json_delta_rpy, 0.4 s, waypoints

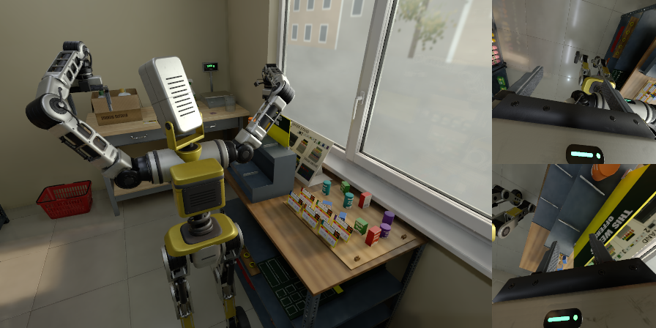R 346 -524 456, -2 0 -100, 67 -74 -1, 56. L 272 298 584, 0 0 -100, 0 -100 0, 110. Base. Camera -863 173 874, 80 -37 -48, -42 -91 0

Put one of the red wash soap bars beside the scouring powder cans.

{"right": {"position": {"x": -0.3, "y": 0.0, "z": 0.1}, "rotation": {"roll": 0.0, "pitch": -0.1, "yaw": 0.0}}, "left": {"position": {"x": -0.3, "y": 0.0, "z": 0.1}, "rotation": {"roll": 0.0, "pitch": -0.1, "yaw": 0.0}}, "base": {"forward": -118.8, "left": 0.0, "turn_left": -0.1}}
